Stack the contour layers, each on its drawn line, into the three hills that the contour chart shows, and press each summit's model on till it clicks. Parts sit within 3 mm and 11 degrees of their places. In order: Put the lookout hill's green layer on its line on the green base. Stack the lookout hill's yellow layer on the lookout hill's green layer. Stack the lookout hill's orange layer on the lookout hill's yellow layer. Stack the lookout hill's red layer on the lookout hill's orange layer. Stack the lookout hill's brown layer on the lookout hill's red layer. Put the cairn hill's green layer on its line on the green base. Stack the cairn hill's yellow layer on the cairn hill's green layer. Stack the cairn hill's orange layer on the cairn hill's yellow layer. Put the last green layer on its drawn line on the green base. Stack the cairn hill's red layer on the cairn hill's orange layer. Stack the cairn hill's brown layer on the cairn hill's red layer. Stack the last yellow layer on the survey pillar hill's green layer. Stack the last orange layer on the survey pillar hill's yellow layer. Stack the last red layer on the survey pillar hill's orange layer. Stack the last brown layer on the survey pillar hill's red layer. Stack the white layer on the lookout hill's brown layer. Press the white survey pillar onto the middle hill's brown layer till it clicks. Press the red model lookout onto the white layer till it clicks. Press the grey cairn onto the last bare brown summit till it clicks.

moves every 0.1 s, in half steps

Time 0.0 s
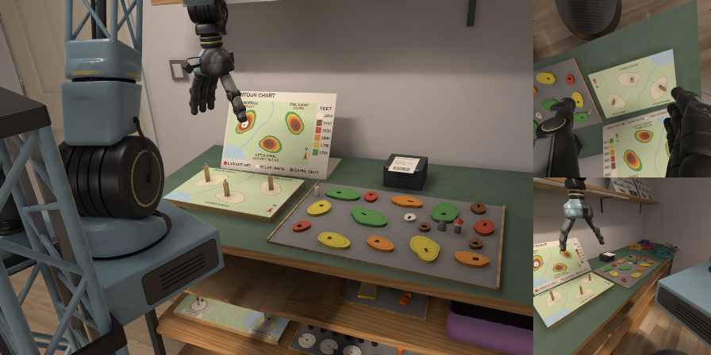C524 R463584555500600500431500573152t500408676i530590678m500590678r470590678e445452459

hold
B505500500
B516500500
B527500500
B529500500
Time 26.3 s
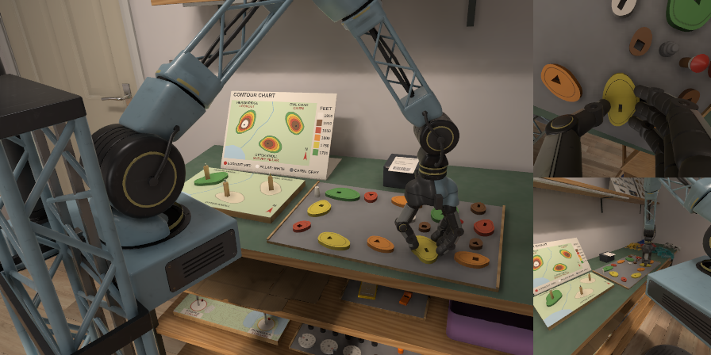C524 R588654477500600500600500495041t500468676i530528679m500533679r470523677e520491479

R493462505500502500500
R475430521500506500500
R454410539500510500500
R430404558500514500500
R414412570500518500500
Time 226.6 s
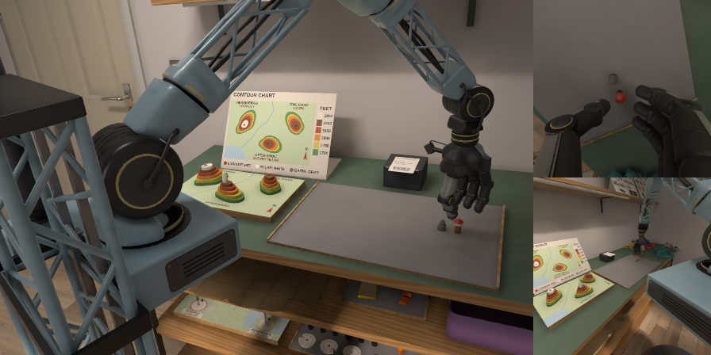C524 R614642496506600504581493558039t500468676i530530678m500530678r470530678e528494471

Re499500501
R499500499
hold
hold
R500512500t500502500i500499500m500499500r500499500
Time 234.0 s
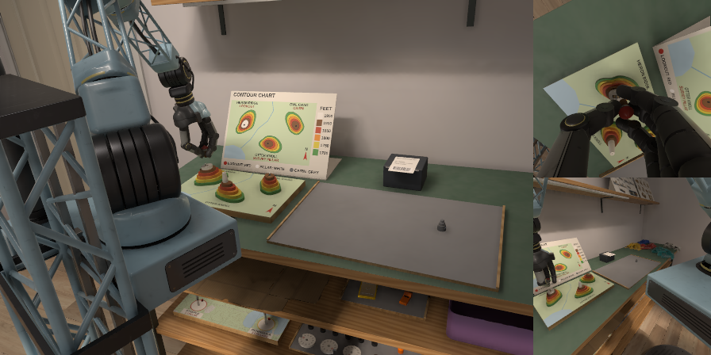C524 R438629597516598512580480557008t500487676i530499675m500519679r470500674e408484505

hold
hold
hold
R504500498
hold
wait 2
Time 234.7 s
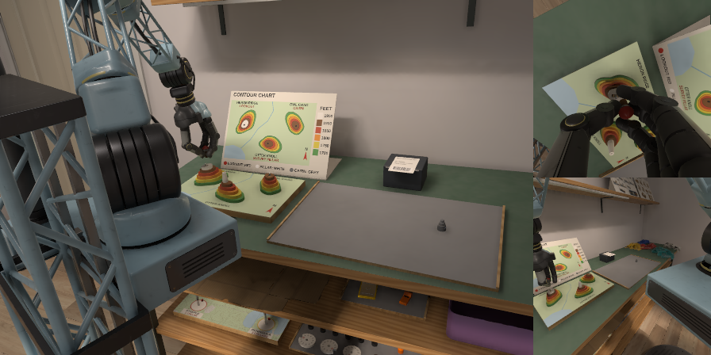C524 R438629597516598512580480557008t500487676i530499675m500519679r470500674e408484505

R499500499
R497502497
R496504496499500501500
R496506496497500503500
R496508496497500506500
R494508495
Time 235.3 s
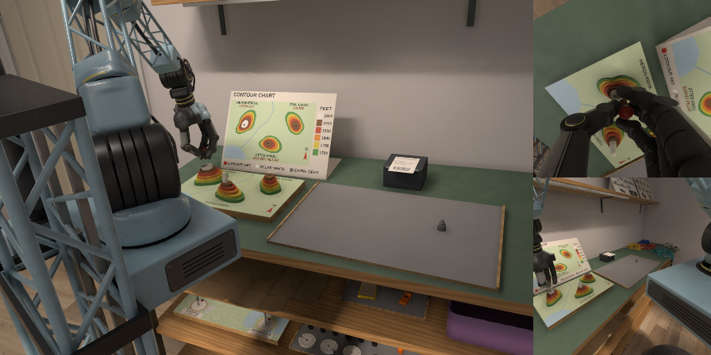C524 R437630597514598511580483557008t500487676i530499675m500519679r470500674e409484506

R494506495497500503500
R497508497
R500510500499500501500
R501512501
R500510500
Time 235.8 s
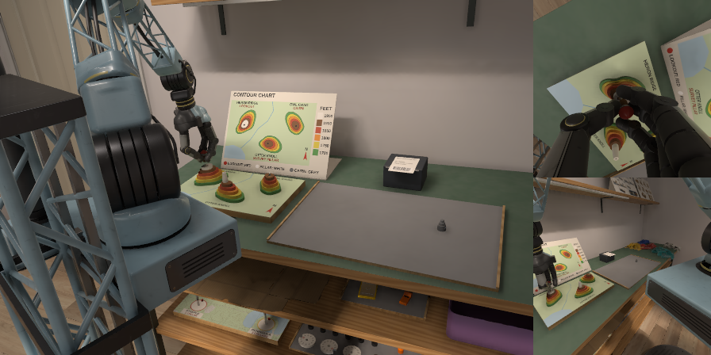C524 R437632596512599509580484558008t500487676i530499675m500519679r470500674e410485507

R499510499
R500510500
R501510499
R501510499
R500510500
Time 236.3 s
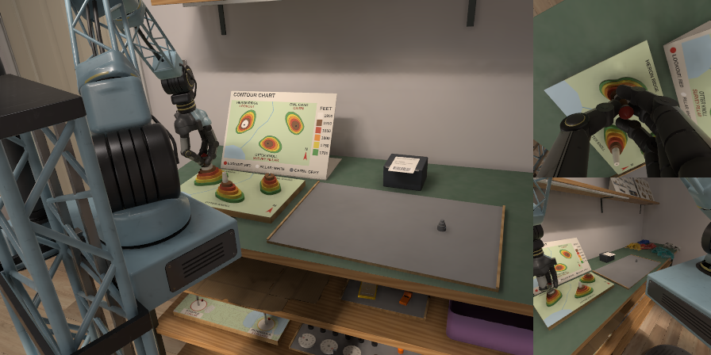C524 R437635596512599509580485558008t500487676i530499675m500519679r470500674e410487508

R500508500m500479492
hold
hold
R501506499
R501508499
R501510499
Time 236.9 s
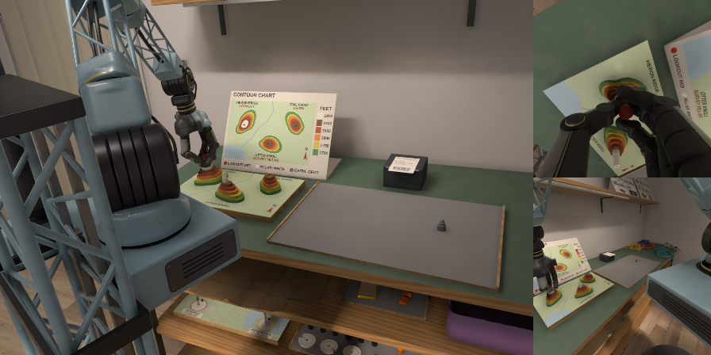C524 R437636596512599510580484558008t500487675i530499675m500519679r470500674e410487508

R500514500
R500516500
R501518499
R501520499
R501522499t500515493m500485496
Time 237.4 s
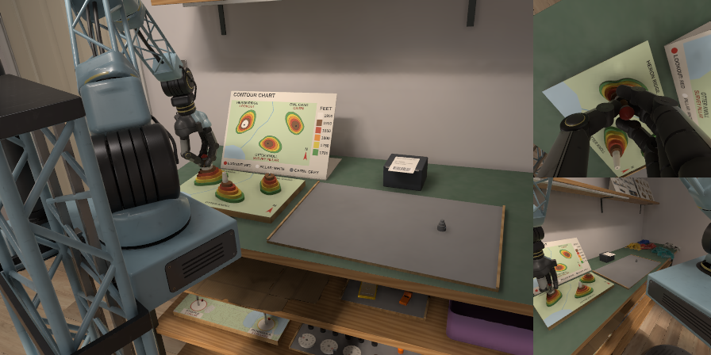C524 R436636596512599510580484557008t500488675i530499675m500519679r470500674e410488509

R501526499
R501502501500500500500
hold
hold
hold
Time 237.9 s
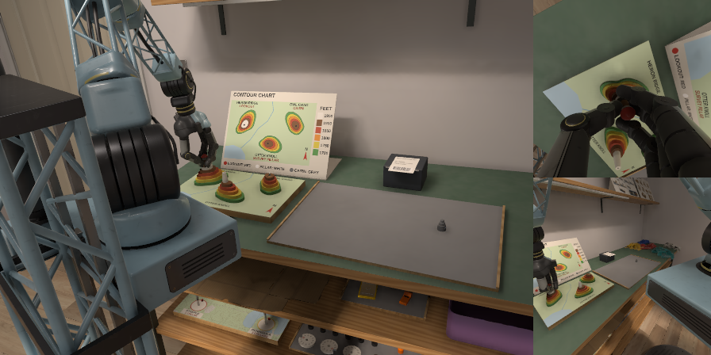C524 R436637596512599510580484557008t500489674i530499675m500521680r470500674e410487508

hold
hold
R504496501
R504494501
R504494501
R504494501
R504494501500500500500
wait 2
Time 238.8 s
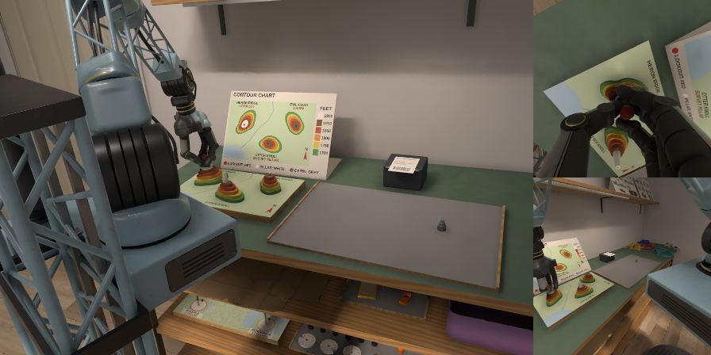C524 R436636596512599510580485558008t500489674i530499675m500521681r470500674e410487508

R501500499
Rt500515493r500499500
R501498499
hold
R500500500
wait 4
Rt500507497m500491497
Rt500499500m500499500
Ri500501500m500501500r500501500
Rt500499500
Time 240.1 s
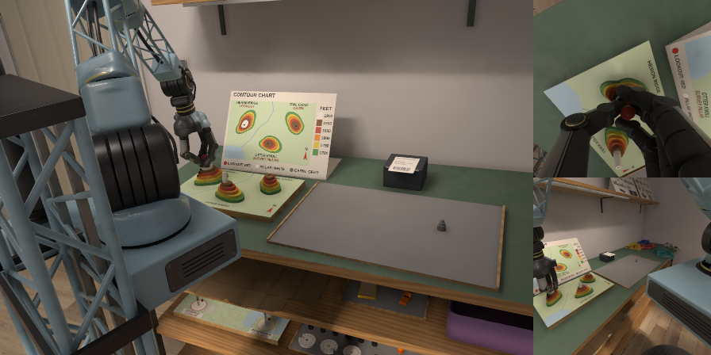C524 R436636596512599510580484558010t500489674i530499675m500523681r470499674e410487508

Ri500502500m500501500r500502500
R501500499t500499499i500502500r500502500
Rt500495500i500506501m500504499r500506501
Rt500489500i500516502m500504498r500516502
Rt500485501i500518503m500505498r500518503
Rt500485501i500519502m500506498r500519502
Rt500487501i500517502m500508499r500517502
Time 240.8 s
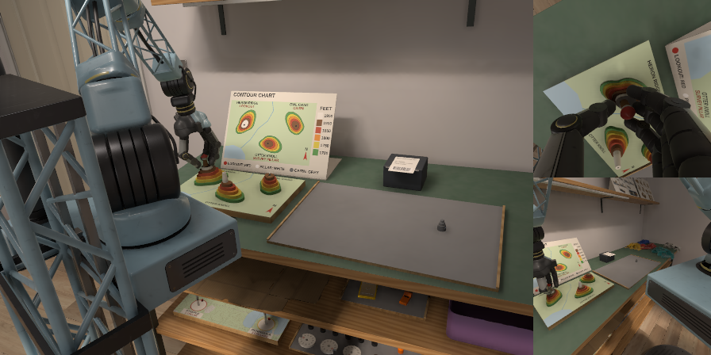C524 R436636596512599510580484558030t500475675i530518677m500528679r470518677e410487508

Rt500492501i500512501m500505499r500512501
Rm500501500
Rt500499500
R501488501m500497500
R504470501i500501500r500501500
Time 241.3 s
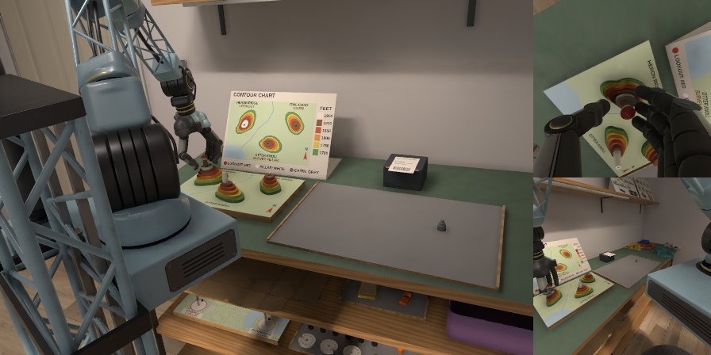C524 R436636596512599510580484558041t500468676i530530678m500532678r470529678e410487508

R504448501
R503434500
R506440497
R517464491
R541488476497500500500
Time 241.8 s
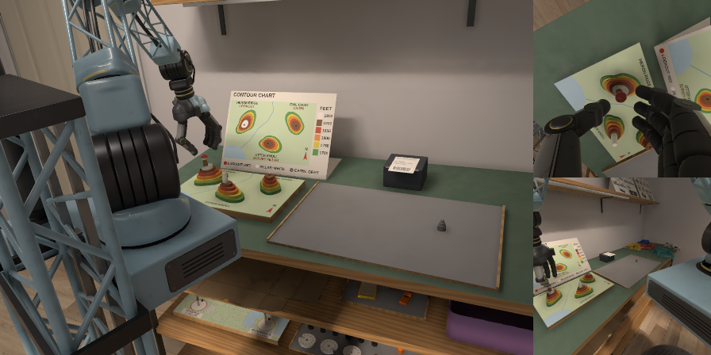C524 R438623595512599510580484558039t500468676i530530678m500530678r470530678e412480502

R572498460
R599498445
R617498434
R624498429499500501500
R626500428
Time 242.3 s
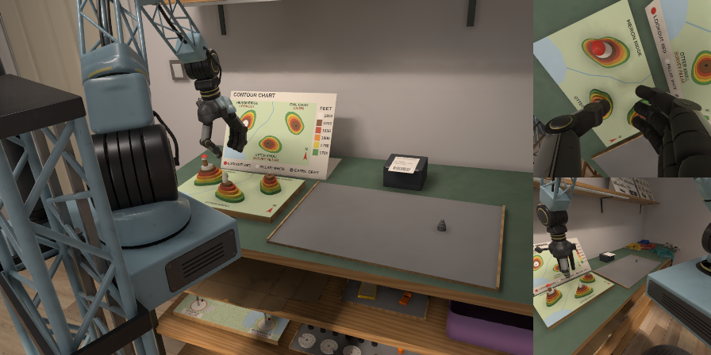C524 R462623582512599509580485558039t500468676i530530678m500530678r470530678e426473498

R627500426499500501500
R627500426e573480483
R628500428499500501500e573484483
R626500428
R627500426
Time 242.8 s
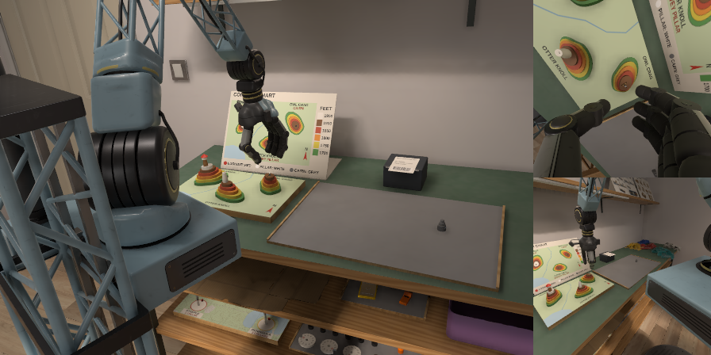C524 R494623563511599508580486558039t500468676i530530678m500530678r470530678e446468493

R629498428499500501500
R627500427
R627500429
R626500428497502500500
R628498428
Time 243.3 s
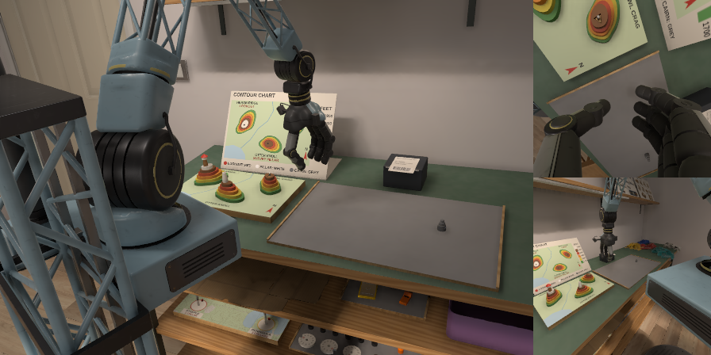C524 R527623545510599508580488558039t500468676i530530678m500530678r470530678e466466487

R627500427499500501500
R627500426
R627500427
R626500428e571518481
R627504429e573522483
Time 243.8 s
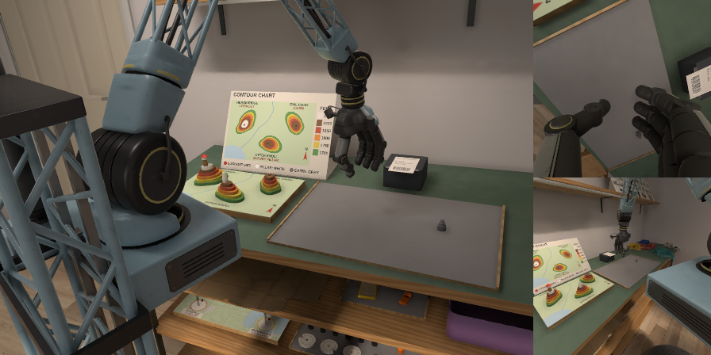C524 R559623527509599507581489558039t500468676i530530678m500530678r470530678e487469481

R627508429497500500500
R626522428
R626542428
R621562430
R616574433
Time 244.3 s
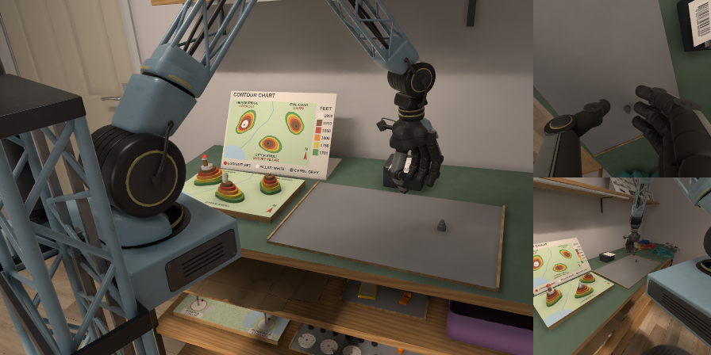C524 R591631509508600505581491558039t500468676i530530678m500530678r470530678e509480476

R593568446
R564548463501500499500
R536524481
R514510494
hold
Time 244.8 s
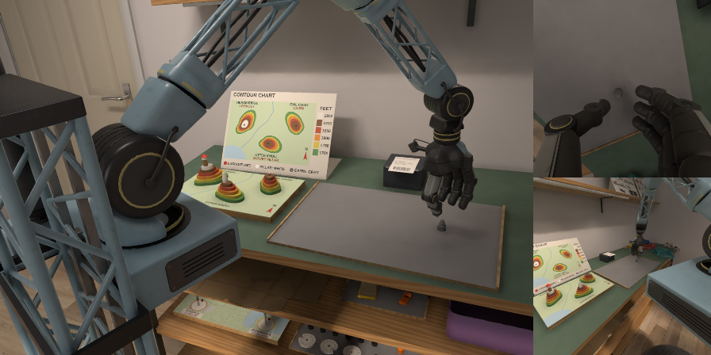C524 R606642501508600506581490558039t500468676i530530678m500530678r470530678e523490473

hold
hold
hold
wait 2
R499498501
hold
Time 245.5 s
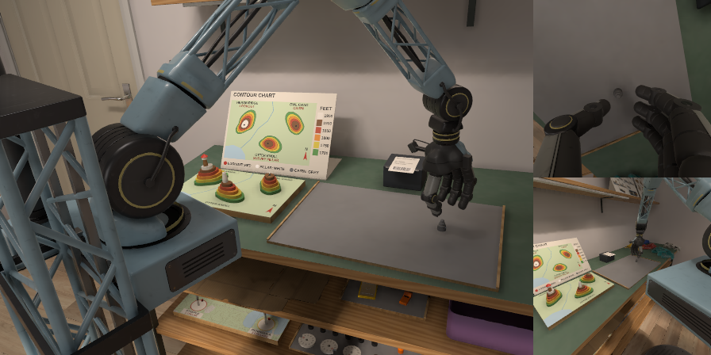C524 R605642501508599506581490558039t500468676i530530678m500530678r470530678e523490473

hold
hold
R499514499t500501500i500498500m500498500r500498500
R497526497i500499500m500499500r500499500
R497542497t500505499i500497499m500497499r500497499
R500548497t500501500i500499500m500498500r500499500
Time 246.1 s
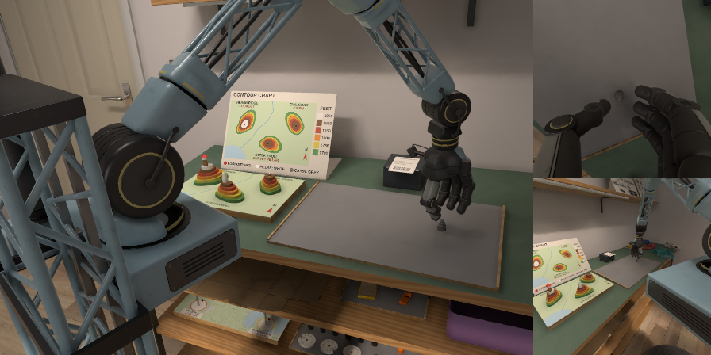C524 R605646501508599506581490558037t500469676i530529678m500529678r470529678e524492474

R499546499m500499500
R500534500t500506498i500497499m500496499r500497499
R500522500t500500501i500499500m500499500r500499500
R500514500t500502500i500499500m500499500
Rt500505499i500497500m500497500r500497500
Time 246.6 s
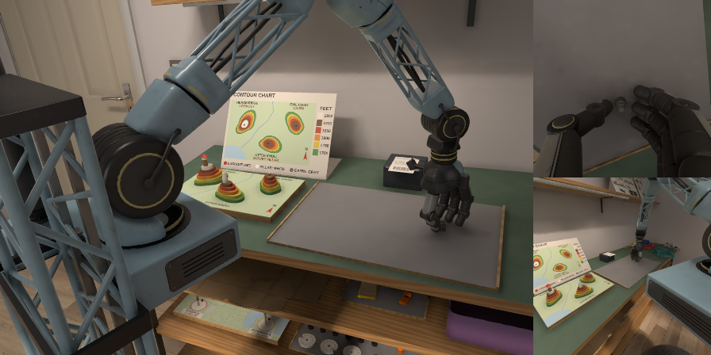C524 R605654500508599506581490558031t500472675i530527678m500526678r470527678e528497475

Rt500500501i500501500m500500501r500501500
Ri500500501m500501500r500500501
Rt500497501m500501500
hold
Rt500503500i500497500m500496500r500497500
Rt500502499i500498499m500499500r500498499
R500502497t500508498i500496499m500497499r500496499
Rt500502500i500497500m500498500r500497500
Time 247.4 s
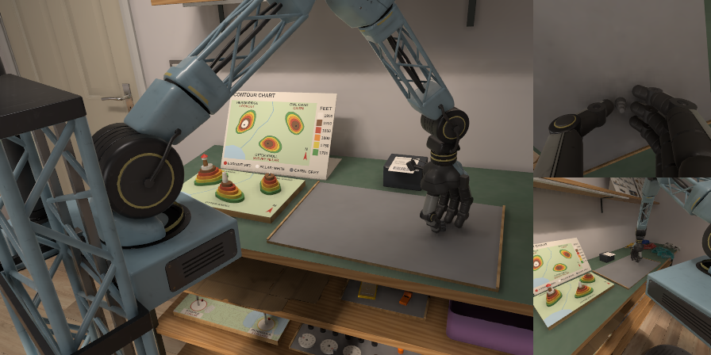C524 R605655500508599506581490558026t500475675i530525678m500524678r470525678e528497475

Rt500504499i500497499m500498499r500498499
Rt500499501i500499500m500500501r500500501
Rm500500501r500499500
Rt500500501i500500501m500500501
Rt500504500i500496500m500496500r500496500
Rm500494500r500495500
Rt500505500i500495500m500494500r500495500
Rt500504500i500495500m500494500r500495500
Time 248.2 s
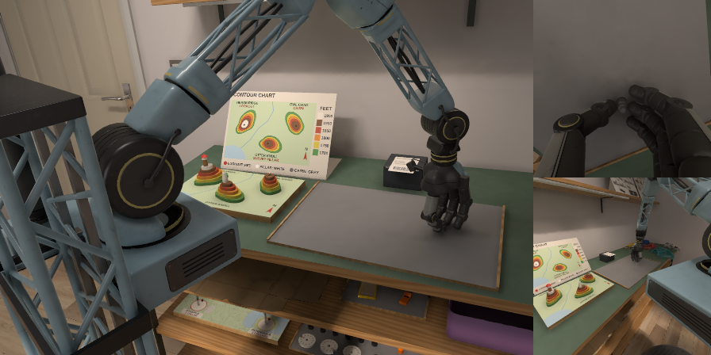C524 R605655500508599506581490558016t500479676i530519678m500519679r470519678e528497475

Rt500499500m500499499r500495500
Rt500499500i500495500r500495500
Ri500495500r500495500
Ri500495500r500495500
Ri500495500r500495500
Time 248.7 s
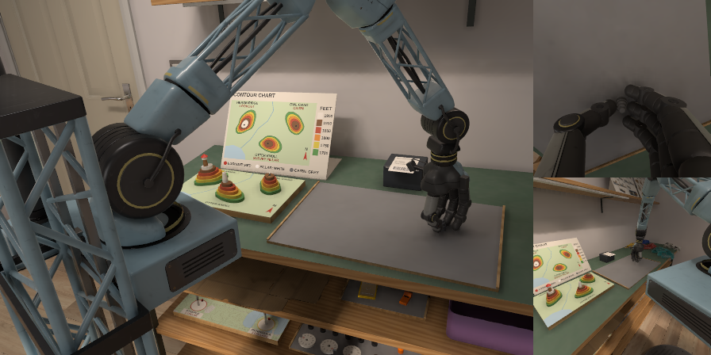C524 R605655500508599506581490558016t500479676i530512678m500518678r470512678e528497475

Ri500495500r500495500
Rt500504498i500499499m500498499r500499499
Rt500510496i500497498m500495498r500497498
Rt500516494i500495497m500492498r500495497
Rt500515494i500494497m500491497r500494497
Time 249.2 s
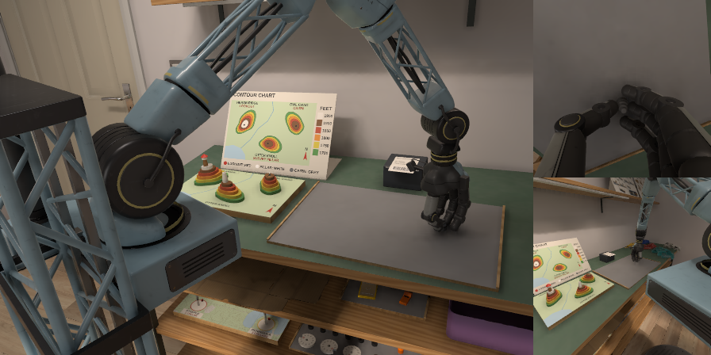C524 R605655500508599506581490558013t500483674i530507676m500519678r470506676e528497475

Rt500513495m500488496
Ri500497499m500485495r500497499
Rt500509497
Rm500484494
Rr500499500
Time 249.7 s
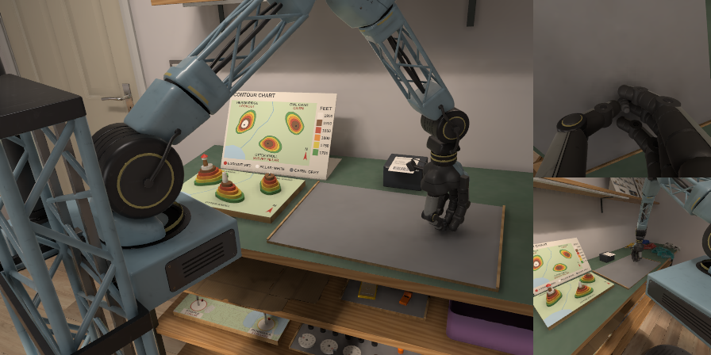C524 R605655500508599506581490558012t500486674i530502674m500521679r470501674e528497475

R499490501t500510496i500499500m500483494
R497474503
R484448512501500499500
R463418523
R435400541501500499500e417424508
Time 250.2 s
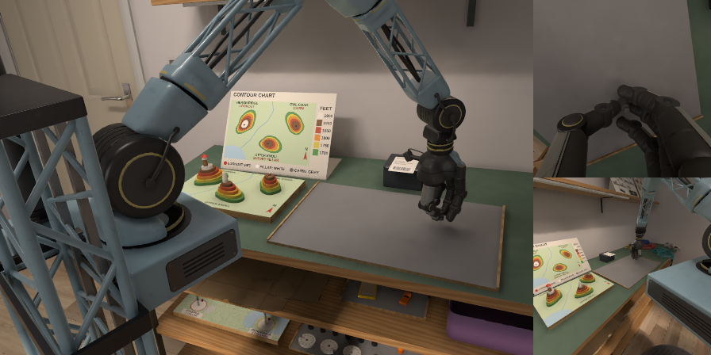C524 R602645502509599507581489558011t500486674i530501674m500521679r470501674e522490474

R409398558501500499500e399420516
R393418570501500499500e395430520
R386446574501500499500
R384474573501500499500
R384492573503500497500
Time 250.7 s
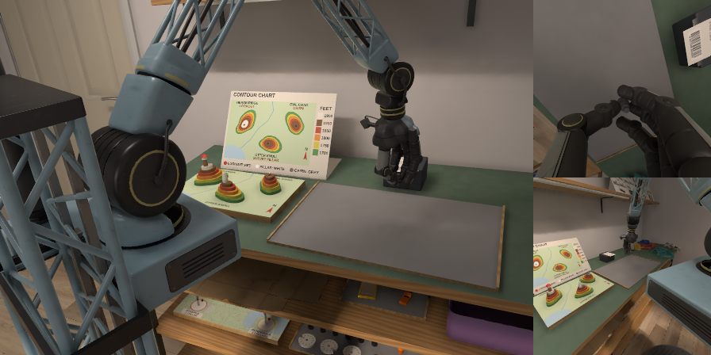C524 R576628519511599509580486558011t500486674i530501674m500521679r470501674e498474478

R384498573504500496500
R384500573504500496500
R384500573504498496500
R386500574504498496500t500509497m500482493r500499500
R387498573504500496500
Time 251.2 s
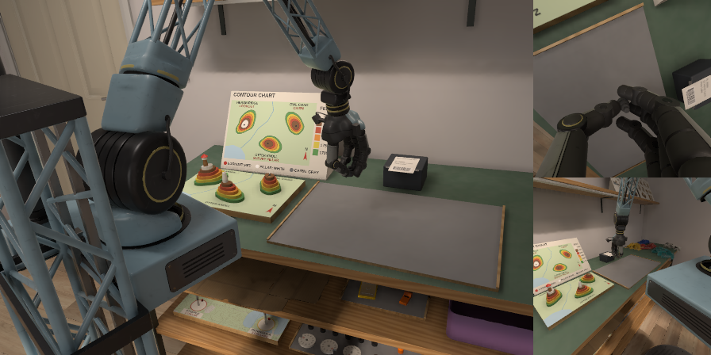C524 R547627537516598512579480558011t500486674i530501674m500520679r470501674e479469485

R388500571503500494500
R388500571503500494500e419496529
R387500570e434496518
R387500570503500497500e447498511
R390500570503500497500e451500512
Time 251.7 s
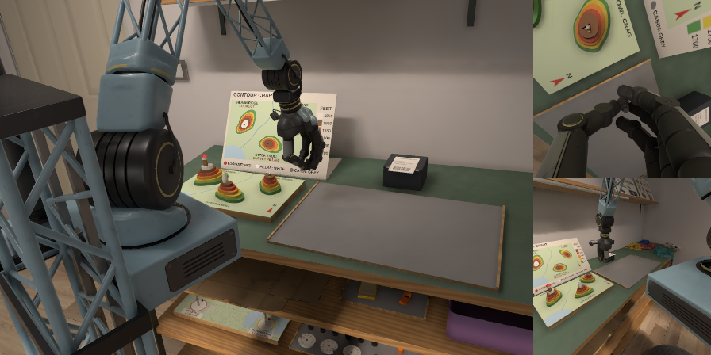C524 R518627555520597514579476557011t500485675i530501674m500520679r470500674e460468491

R393500570503500497500e446504518
R398504567
R410512556501500499500
R437518540
R463518523503500500500
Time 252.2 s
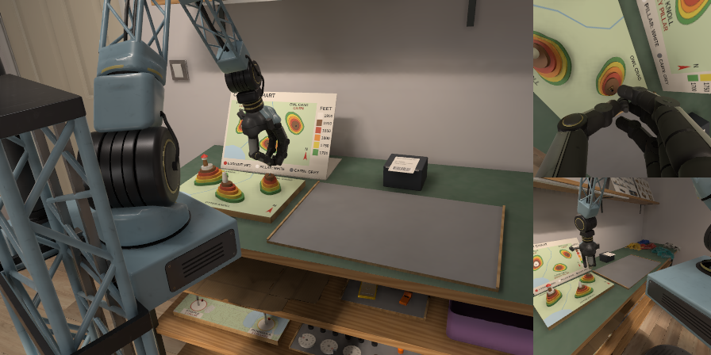C524 R495629570522596516578473557011t500485675i530501674m500520679r470500674e446471498

R486512509
hold
R500500500
Rt500510496i500499500m500481493
hold
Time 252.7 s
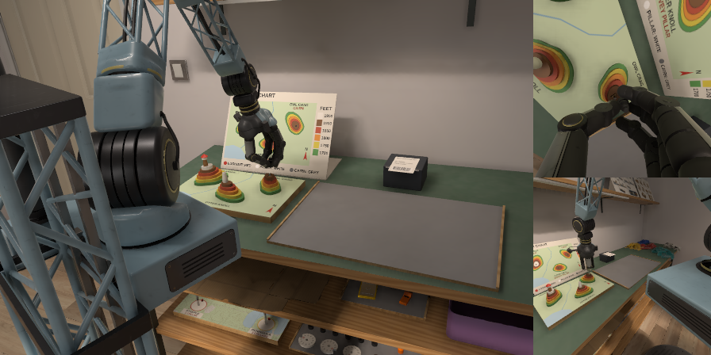C524 R493631572521596517578473556011t500485675i530501674m500520679r470500674e445472499

hold
hold
R497502497497500503500
R496504496496500504500
R496506496495500506500
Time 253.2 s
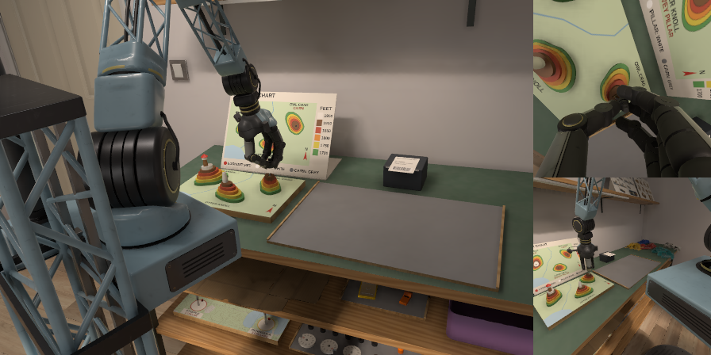C524 R492632571520597515579475557011t500485675i530500674m500520679r470500674e446472499

R496506496495500506500
R497506497496500504500
R497506497497498506500
R497508497
R501510499499500501500
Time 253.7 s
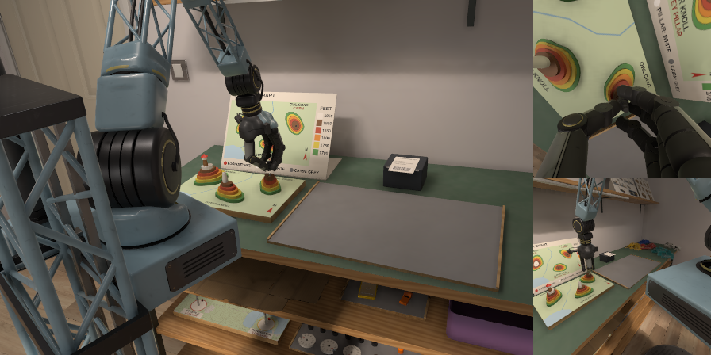C524 R492634570516598512579480558011t500485675i530500674m500520679r470500674e450473499

R499512499
R499512499
R501512499
R501510499
R500510500
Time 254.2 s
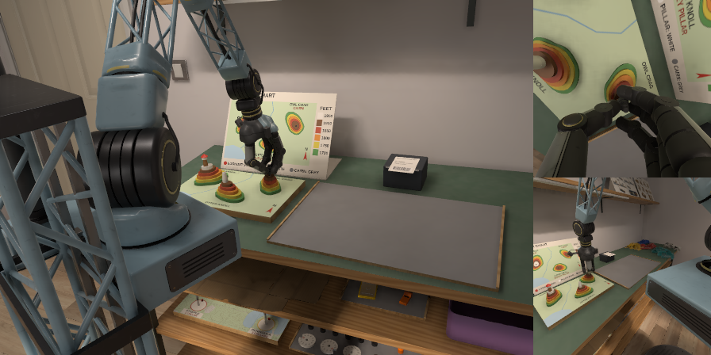C524 R491636570516598512579480558011t500485675i530500674m500520679r470500674e450475501

R500510500t500510497m500480492r500499500
R500510500
R500508500
hold
hold
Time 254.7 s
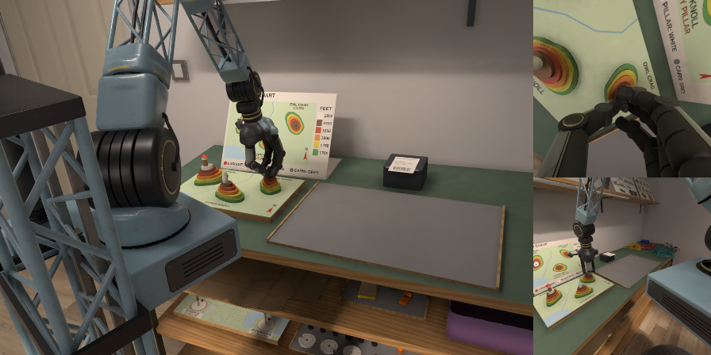C524 R492638570516598512579480558011t500485676i530500674m500519678r470499674e450476503

R500506500
R500508500
R500510500
R500514500
R499516499
R500518500
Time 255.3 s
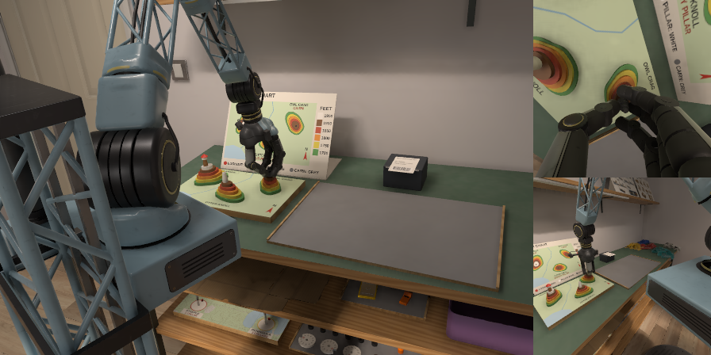C524 R491639570516598512579480558011t500485675i530500674m500520678r470499674e450476503

R500520500
R500522500t500515493i500499500m500485496r500499500
R500524500
R501500501
hold
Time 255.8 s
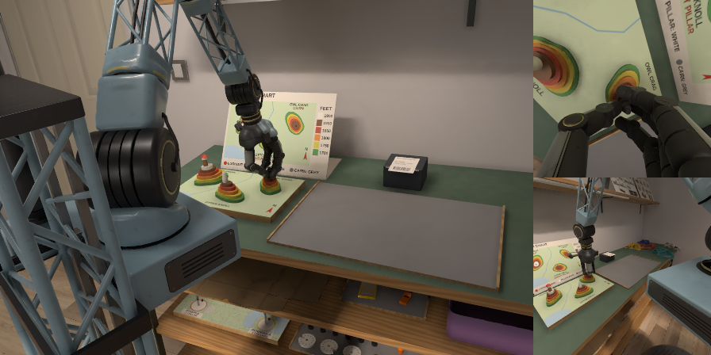C524 R491639570516598512579480558012t500488673i530499674m500523680r470498674e450476503

hold
hold
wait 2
R503498503
R503494503
hold
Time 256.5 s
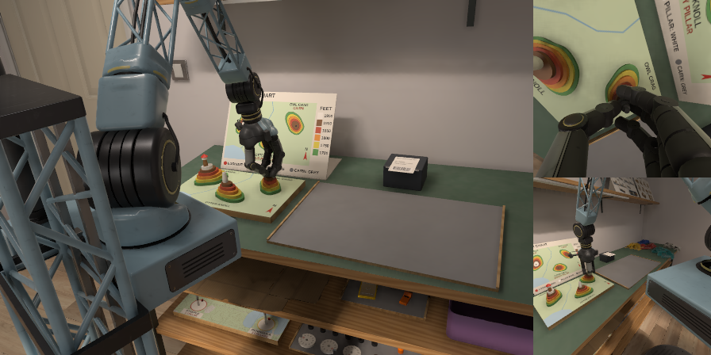C524 R491639570516598512579480558012t500487674i530499674m500522680r470498674e450476503

hold
hold
R500500500500500500500
hold
hold
hold
R500500500
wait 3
Rt500510496m500488496
Rt500503499m500497499
Rt500499500m500501500
Ri500501500r500501500
Rt500499500i500502500r500502500
Rt500499500m500501500
Rt500497499i500504500m500503499r500504500
Rt500491500i500512502m500505499r500512502
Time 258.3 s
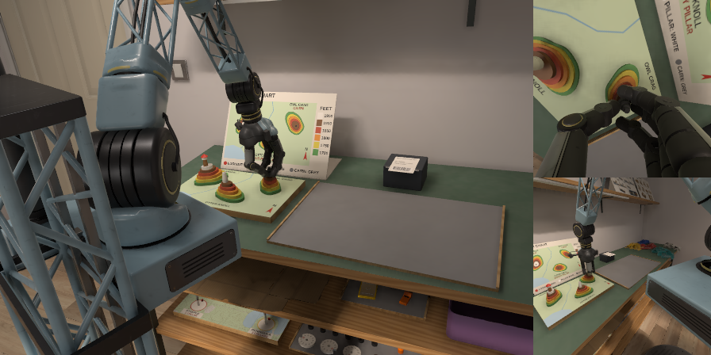C524 R491639570516598512579481558017t500485674i530501674m500525680r470500674e450476503

Rt500485501i500518503m500506499r500518503
Rt500485502i500519503m500507499r500519503
Rt500486501i500520502m500508499r500519502
Rt500489501i500516501m500507499r500517501
Rt500494500m500504499
